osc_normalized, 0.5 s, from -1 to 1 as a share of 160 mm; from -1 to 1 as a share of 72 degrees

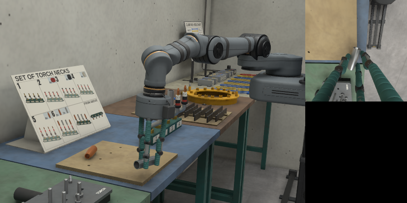R 345 628 54, 4 5 -100, -73 -68 -6, 39. Base. Camera -130 1659 475, 40 -89 -21, -91 -42 3

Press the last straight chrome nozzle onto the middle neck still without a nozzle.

[0.004, -0.014, 0.041, 0.017, 0.017, -0.621, 0.53, 0.000, 0.000, 0.000]
